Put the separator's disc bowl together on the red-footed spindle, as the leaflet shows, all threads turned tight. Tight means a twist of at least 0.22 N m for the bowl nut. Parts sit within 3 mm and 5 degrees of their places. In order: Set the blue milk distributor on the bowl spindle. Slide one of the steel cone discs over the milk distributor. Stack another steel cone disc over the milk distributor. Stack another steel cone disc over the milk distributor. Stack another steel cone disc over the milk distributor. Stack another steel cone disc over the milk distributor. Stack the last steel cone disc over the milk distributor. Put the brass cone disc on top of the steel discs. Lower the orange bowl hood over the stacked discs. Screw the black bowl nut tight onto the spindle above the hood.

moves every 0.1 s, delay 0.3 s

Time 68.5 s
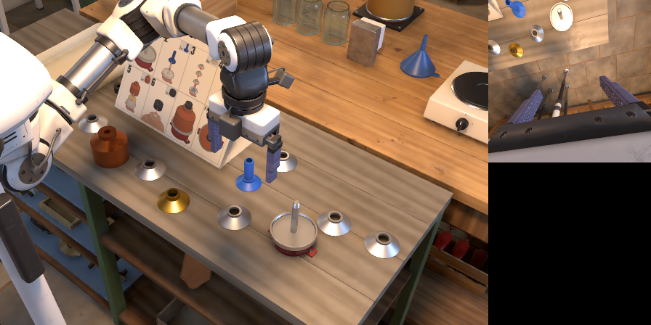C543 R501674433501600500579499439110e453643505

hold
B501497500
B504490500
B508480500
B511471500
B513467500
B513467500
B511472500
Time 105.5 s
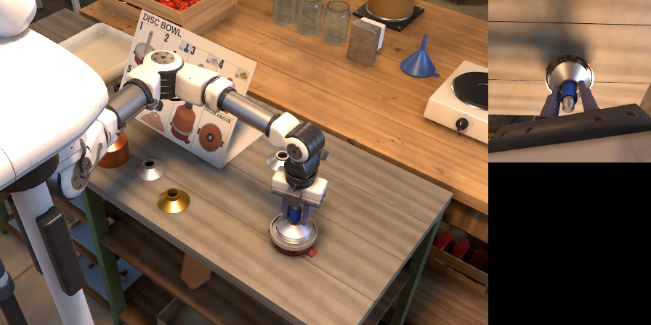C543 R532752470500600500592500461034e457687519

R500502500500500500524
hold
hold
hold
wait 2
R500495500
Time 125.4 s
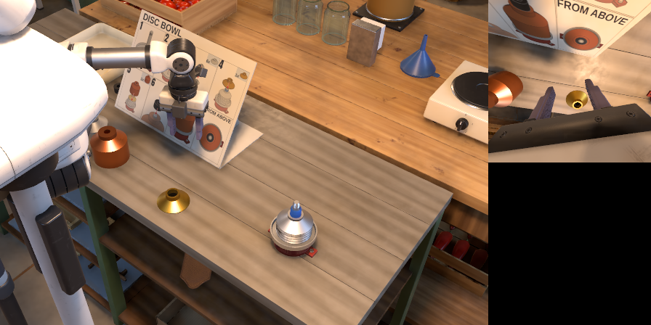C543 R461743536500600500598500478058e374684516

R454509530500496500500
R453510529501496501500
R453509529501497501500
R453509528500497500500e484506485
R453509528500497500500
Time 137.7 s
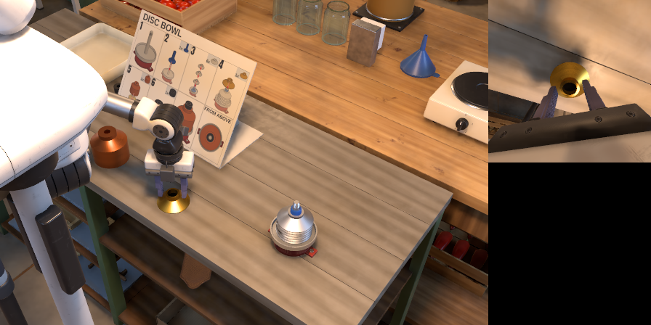C543 R459766502500600500600500493048e372686515

hold
hold
hold
hold
hold
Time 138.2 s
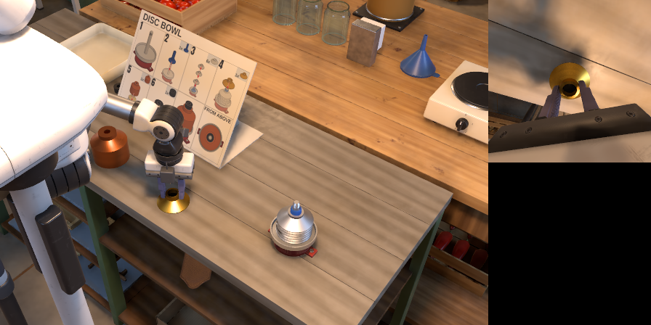C543 R459766502500600499600500493034e372686515

R501491499
R505481498
R517472494
R529467488
R540468483
R546472480e554496522
R549475479e561497520
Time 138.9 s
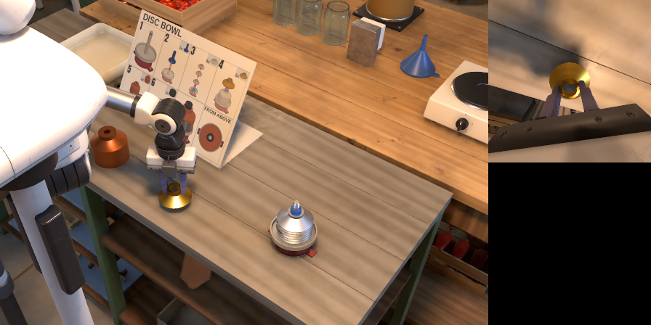C543 R463758500500600500600500493034e379682519

R550477479501500500500e561496515
R550478479e562492511
R550479479
R551479479
R551479479
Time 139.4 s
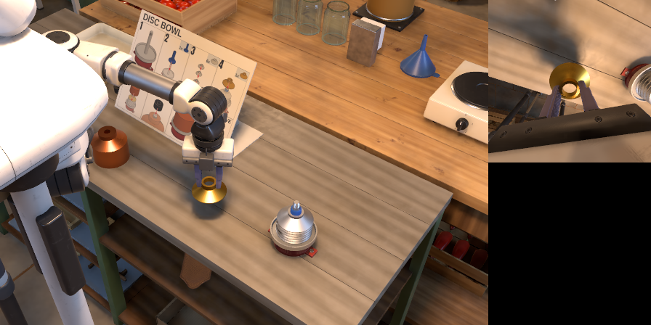C543 R488744489499600500600501493034e410678528

R550479478
R550480478
R549483479
R546487481
R535496485
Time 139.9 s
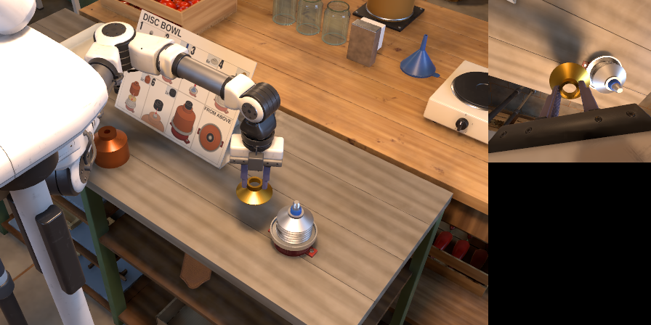C543 R514732478499600500600501493034e441673525

R522503490
R509505496
hold
hold
R500500500
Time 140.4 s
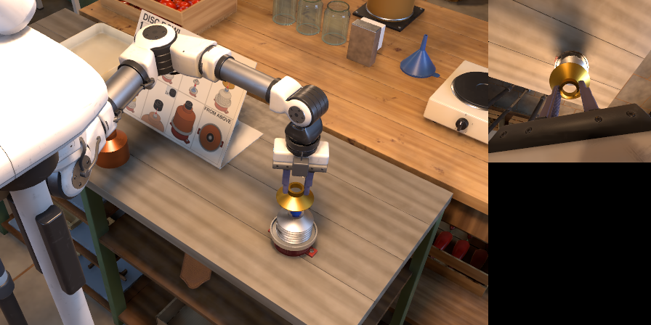C543 R532729470499600500600501493034e457672519

R500501500
R500507500
R499514499500500499500
R500520499
R500523500
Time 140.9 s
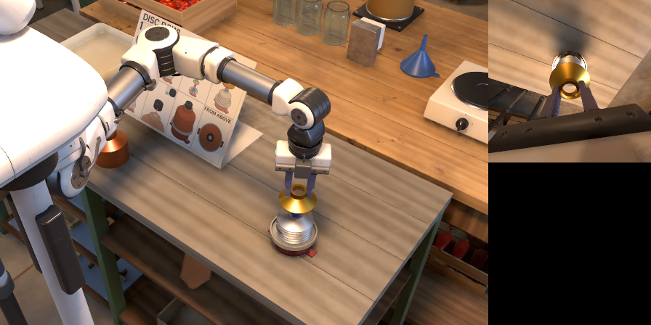C543 R532731470500600500600500493034e457672519

R500522500501500500500
R500517500
R500512500
R500509500
R500505500
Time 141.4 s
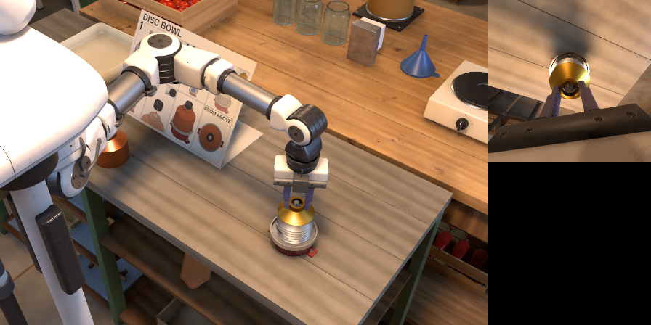C543 R532741469500600500600500493034e457677519

R500502500
hold
hold
R500501500500500500524
hold
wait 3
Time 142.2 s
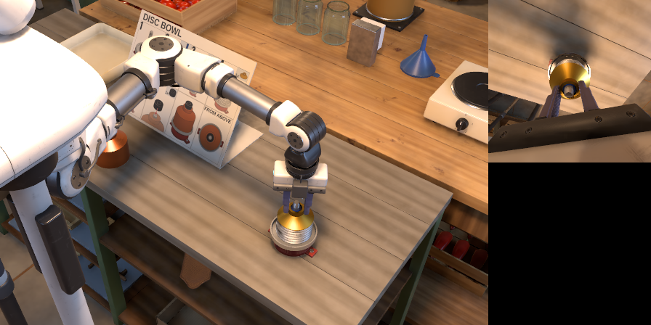C543 R532744470501600500600499493034e457678519

hold
R500495500500500500512
R499487500
R495480503500498500500
R488476508500496500500
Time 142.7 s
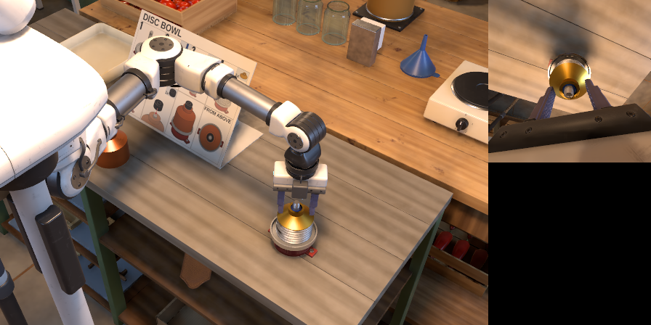C543 R532743469500600500600500493070e457678519

R482479511500492500500
R478486513500486500500e477495508
R477491514500482500500
R477495515500481500500
R477496514500481500500
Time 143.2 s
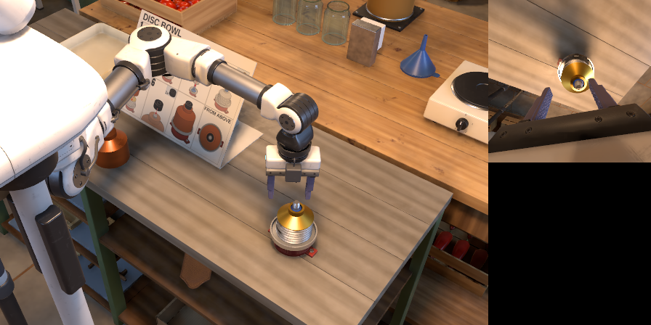C543 R525733474501600501600499505070e450673522

R477499514500481501500
R477500514500481501500
R476501515500481500500
R476502515500481500500
R476502514500481500500
